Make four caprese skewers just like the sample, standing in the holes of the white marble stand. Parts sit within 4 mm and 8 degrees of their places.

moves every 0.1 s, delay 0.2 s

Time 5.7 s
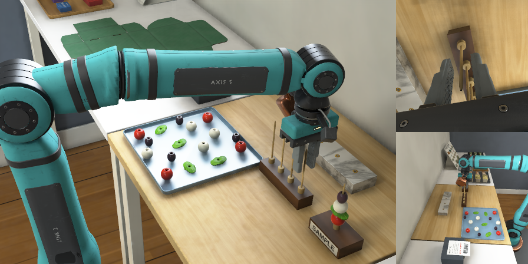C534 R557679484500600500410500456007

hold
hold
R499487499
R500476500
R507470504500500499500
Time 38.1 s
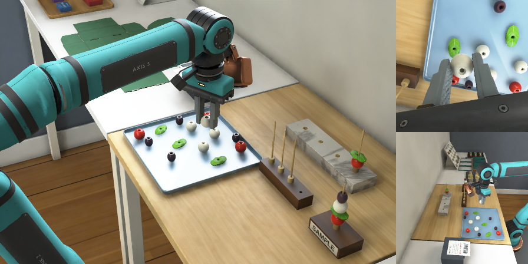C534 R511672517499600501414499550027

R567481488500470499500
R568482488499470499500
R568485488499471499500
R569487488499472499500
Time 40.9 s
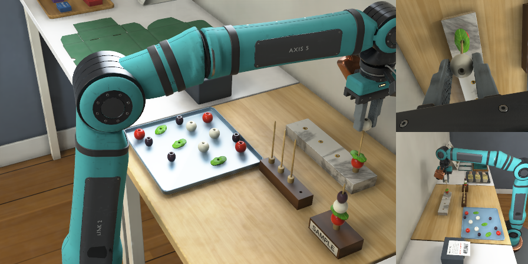C534 R591667502500600500410500456027

R498539499
R498533500
R499521500
hold
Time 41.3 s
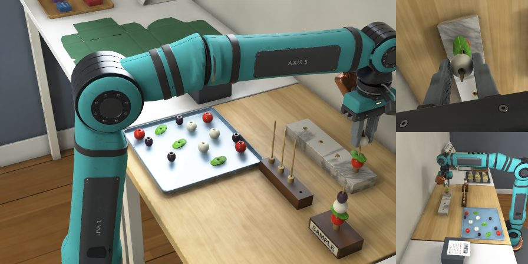C534 R592679502500600500410500456027

R499502500
hold
hold
R499499500500500499514
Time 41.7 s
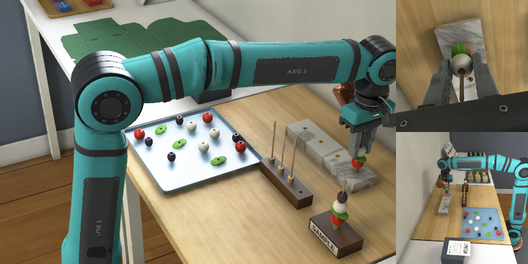C534 R592683502500600500410500456027

hold
hold
R499499500500500500500
hold
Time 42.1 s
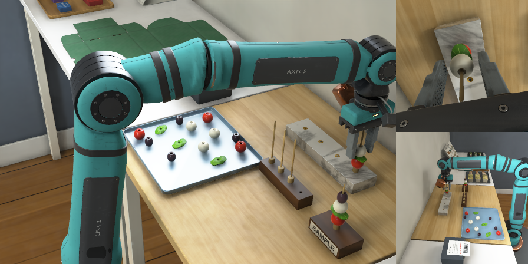C534 R591683502500600500410500456041

hold
hold
R498481500
R496463500
R490444501
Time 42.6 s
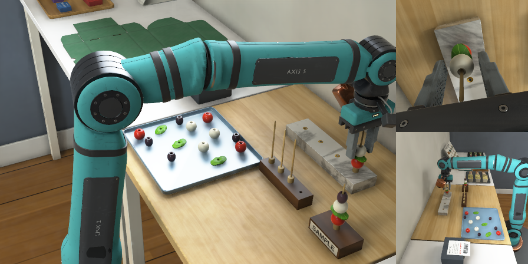C534 R592683502500600500410500456041

R480438503
R465442506
R451452508500500500497
R438467509
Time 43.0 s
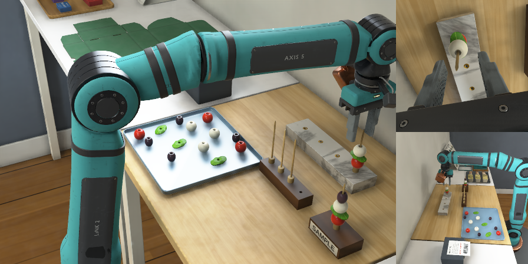C534 R588666503500600500410500456041

R431482510500500500497
R428496511
R427505511
R428512511
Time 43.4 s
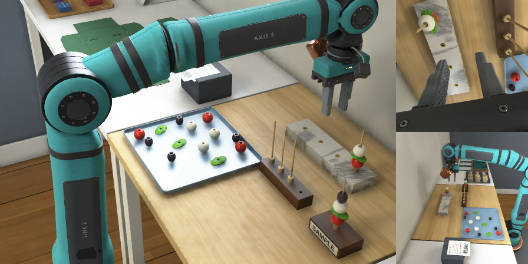C534 R568656506501600500410501456035

R429517511
R430521511
R431524511
R431526510
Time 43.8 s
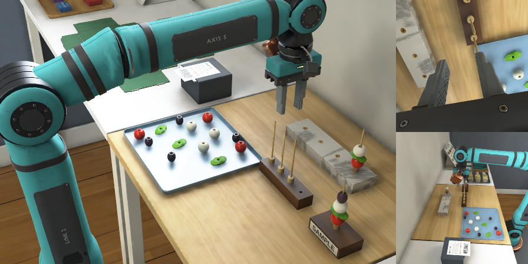C534 R545660511501600500410501456035

R432528510
R433530510
R434532510
R435534510
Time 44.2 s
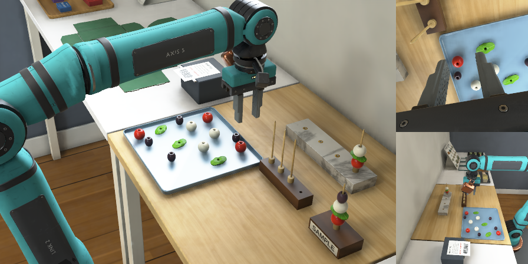C534 R523669515501600500410501456035

R435534510
R437535510
R440534509
R450529507
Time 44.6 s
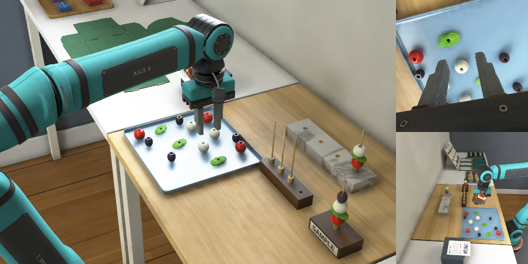C534 R501681519501600499410501456035

R462523505
R477514504
hold
hold
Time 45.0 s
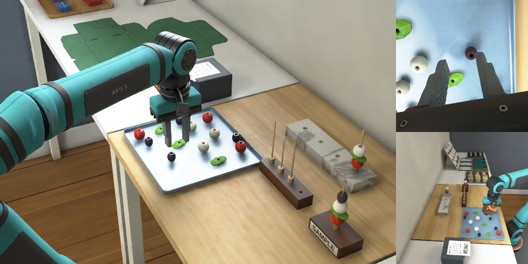C534 R485690521501600500410501456035

hold
R500499500
hold
hold
hold
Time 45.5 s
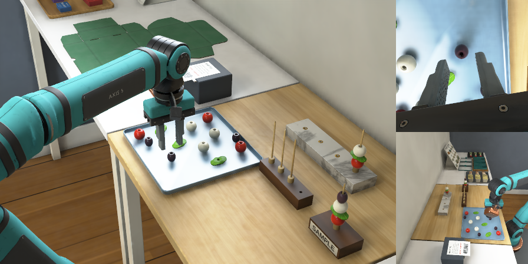C534 R484691522500600500410500456035

R500499500
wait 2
R500511499
R500522499500500500497
R500529499
R499527500500500500497
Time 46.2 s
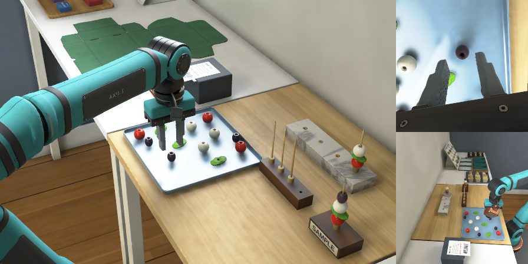C534 R484694522500600500410500456032

R499518500
R499509500500500500497
hold
hold
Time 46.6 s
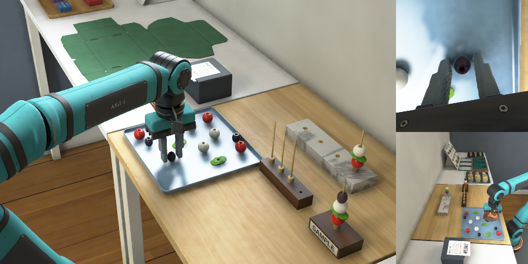C534 R484701522500600500410500456026

R500500500500500500497
hold
R499500500500500500497
R499499500
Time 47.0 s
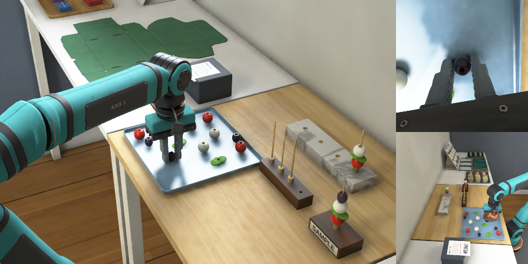C534 R484702522500600500410500456023

R499499500500500500497
hold
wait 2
R500484499
R503469499
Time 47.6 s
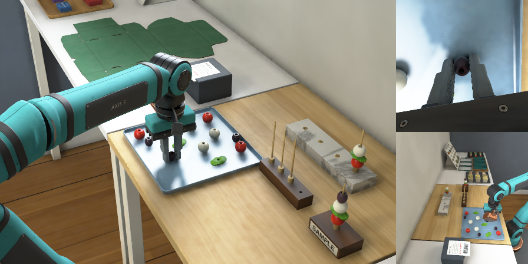C534 R484702522500600500410500456020

R515454497
R528450495
R542452493
R550456492
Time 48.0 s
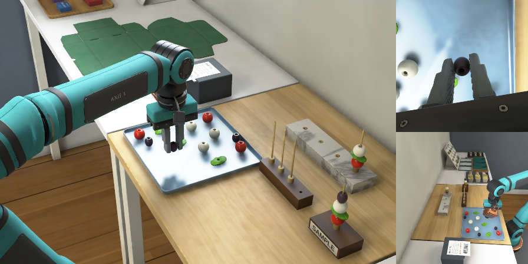C534 R488690521500600500410500456020

R556461491
R559465490
R562468490
R563471490
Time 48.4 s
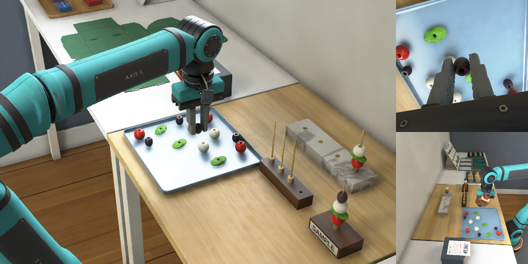C534 R505676518500600501410500456020

R564474489
R565476489
R566479488
R566481488
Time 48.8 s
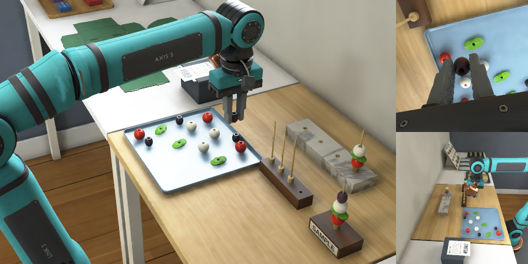C534 R526667514500600501410500456020

R567484488
R567486488
R568490489
R568493489
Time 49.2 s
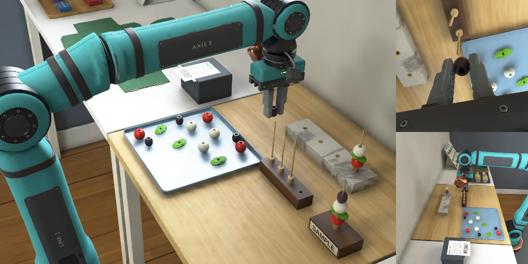C534 R548661510500600500410500456020

R569496488
R568499488
R566504488
R562508490
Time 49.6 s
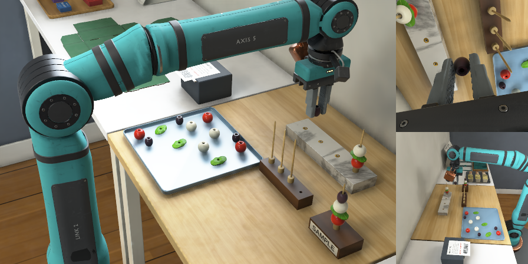C534 R571659506500600500410500456020

R551510491
R538509494
R521505496
R509502498
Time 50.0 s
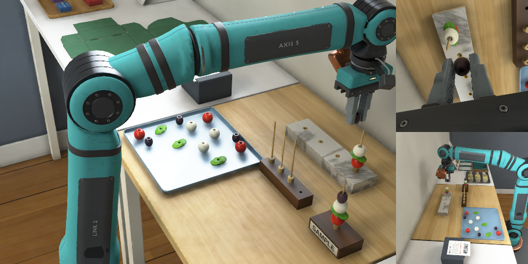C534 R589663502499600500410500456020

hold
hold
hold
hold
hold
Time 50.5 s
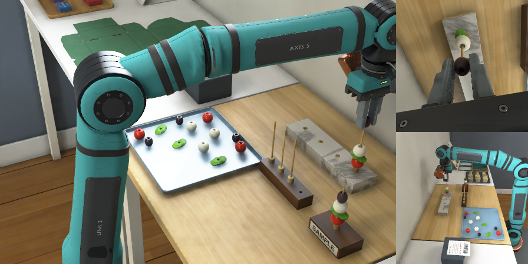C534 R592663502500600500410500456020

hold
R498498500
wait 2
R498503500
R498508500
R498511500
R499513500
R499520500
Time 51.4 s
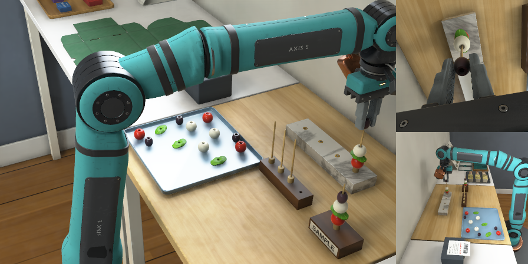C534 R592665502500600500410500456020

R499526500
R499528500
R499524500
R499515500
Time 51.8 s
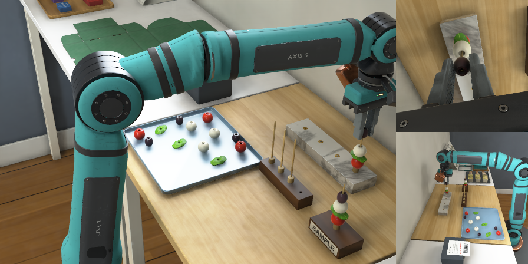C534 R592673502500600500410500456020

hold
hold
hold
R499499500500500500513
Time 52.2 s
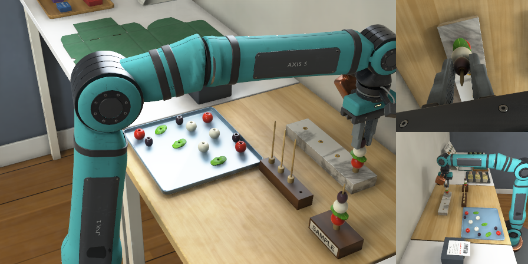C534 R592677502500600500410500456020

hold
hold
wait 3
R498484500
R496469499500500500497
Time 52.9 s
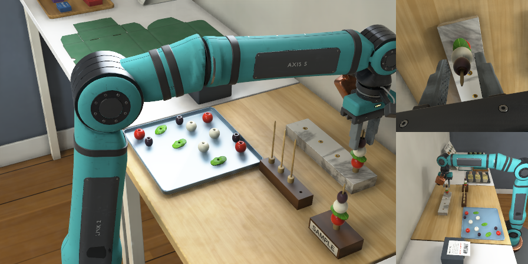C534 R592677502500600500410500456033

R489455497
R480454495500500500497
R465464491
R452478488500500500497
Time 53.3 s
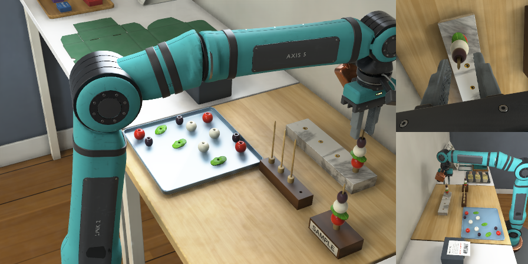C534 R589666501500600500410500456027

R442492486
R438501485
R438506485
R441506485
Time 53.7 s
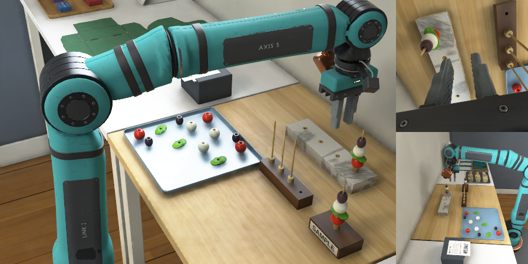C534 R572661497500600500410500456024

R451504487
R462502490
R478500494
R489499497
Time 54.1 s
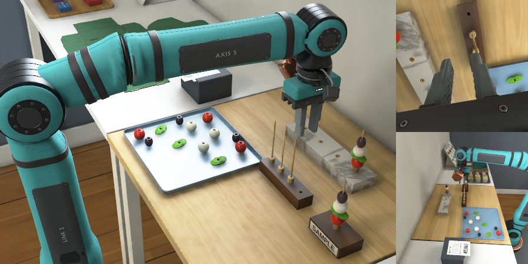C534 R555663493500600500410500456024

hold
hold
R499510500
R499521499
R499533499
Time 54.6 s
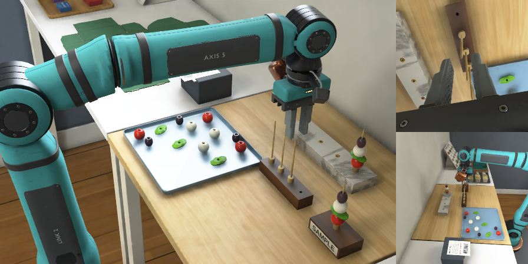C534 R552663493500600500410500456024

R499536499
R499533500
R499526500
R499515500
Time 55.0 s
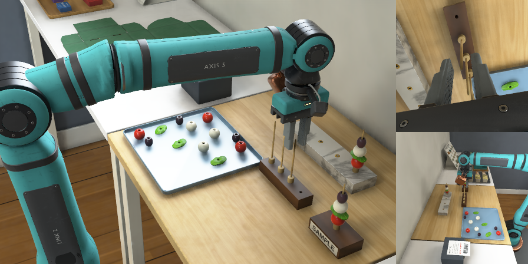C534 R552674493500600500410500456024

hold
hold
hold
R499499500500500500476
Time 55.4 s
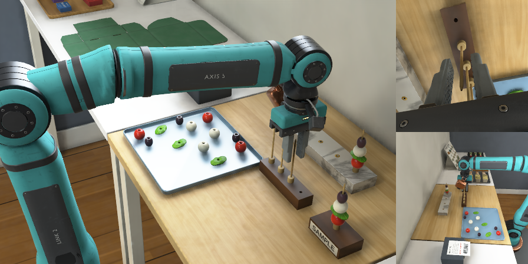C534 R553679493500600500410500456024

hold
hold
hold
hold
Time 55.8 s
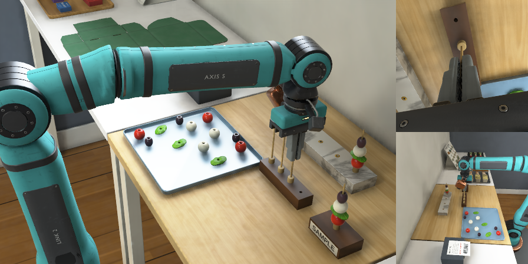C534 R553679493500600500410500456003

hold
R499487499
R500476500
R506471505
R515475513
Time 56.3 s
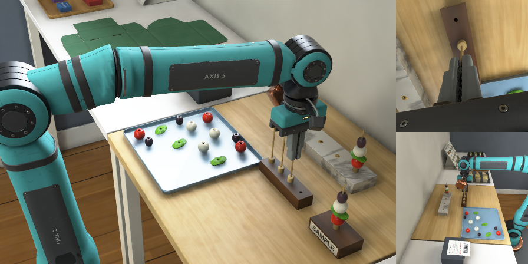C534 R553676493500600500410500456003

R528485523
R539492531
R546497537
R548499539
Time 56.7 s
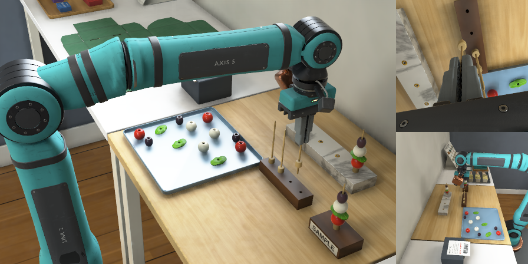C534 R560670499500600500410500456003

R547500538
R544500536
R536501530
R527500522
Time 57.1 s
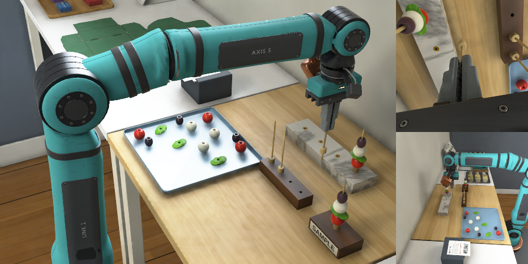C534 R577670511499600500410499456003

R515500513
R507499506
hold
hold
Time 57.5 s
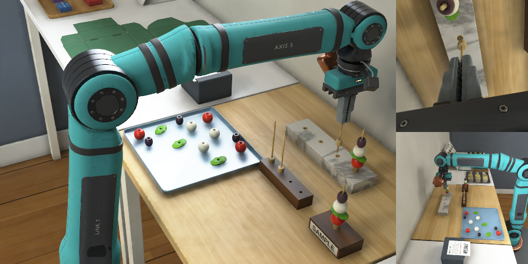C534 R584670517500600500410500456003

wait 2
R499502500
R499505500
R499508500
R499509499
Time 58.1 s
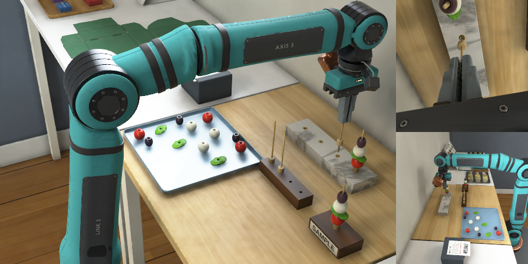C534 R584671517500600500410500456003

R499510499
R499511499
R499514500
R499515500
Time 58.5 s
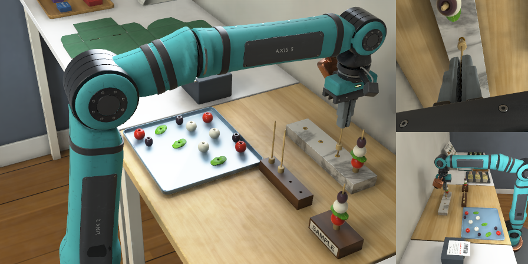C534 R584675517500600500410500456003

R499512500
hold
hold
hold
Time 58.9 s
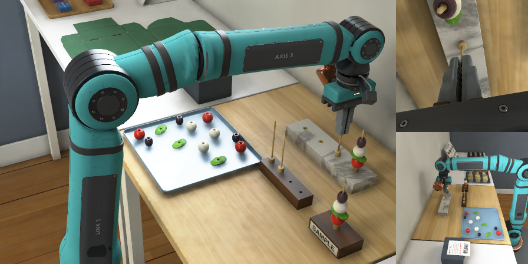C534 R584679517500600500410500456003

R499500500500500500519
hold
hold
hold
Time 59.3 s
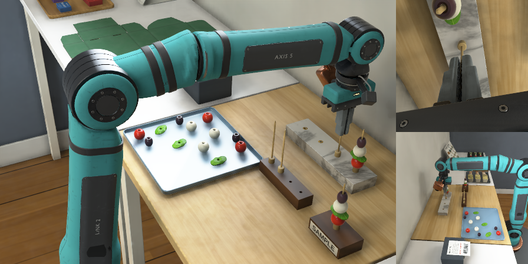C534 R584679517500600500410500456022

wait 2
R499482499
R499465499500499500500
R499450499500498499500
R497448500499496499500
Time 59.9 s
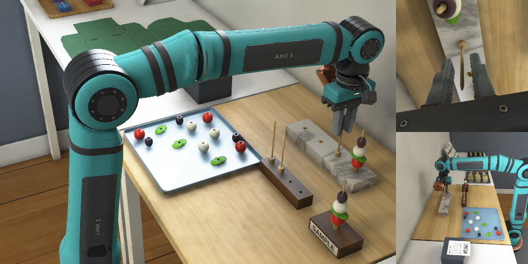C534 R584675517500600500410500456022

R487459503499494499500
R474474505498492499500
R456492509498489499500
R443504511497486498500
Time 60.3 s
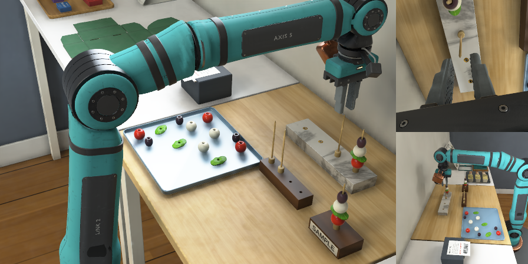C534 R581661518501600499413500450022

R434513513497483498500
R432516513496482497521
R431519513496480497500
R432519514497479497500
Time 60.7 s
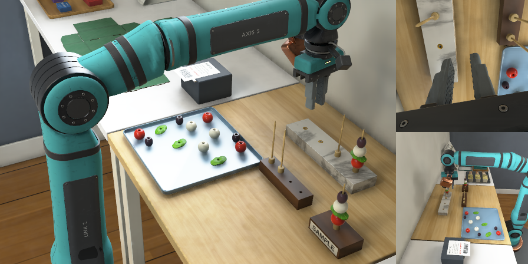C534 R562664522504600496423500436036

R432520513497478497500
R432520513497477496500
R432521513497477496500
R432521513498477495500
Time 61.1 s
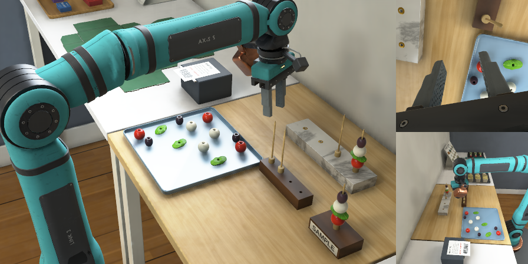C534 R540671527510599493441500419043

R432520513499477496500
R432519513499477495500
R432519514499477496500
R432519514499478496500
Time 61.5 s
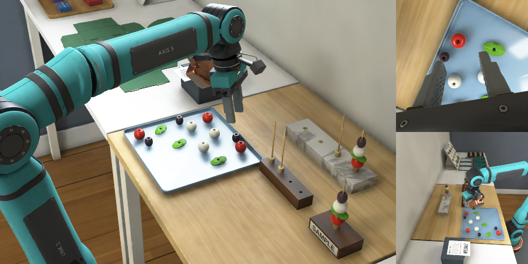C534 R517678532518598493465500406043

R431518514500479496500
R431517514500480496500
R431516513500482496500
R432515513500483497500
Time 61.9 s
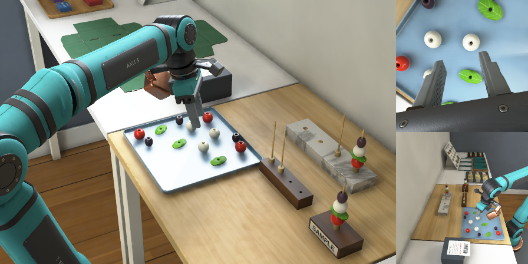C534 R495685537525597497489500401043

R433513513501485498500
R435511513501487499500
R444508512501491499500
R456506510
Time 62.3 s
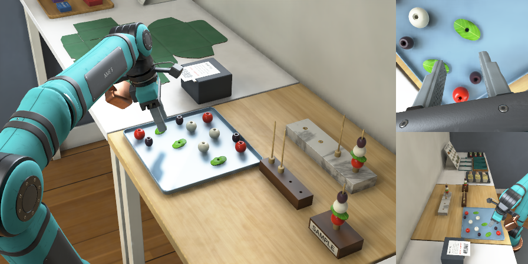C534 R473690542529596502507500400043

R473503506
R486501503
hold
hold
